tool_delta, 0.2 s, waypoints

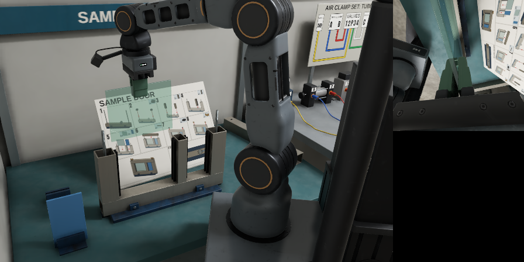R -144 331 908, 3 100 2, -46 0 89, 5. Base. Camera 1453, 1 44 90, 100 -3 0

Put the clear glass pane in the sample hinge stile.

R497486508500500500495 B500500500
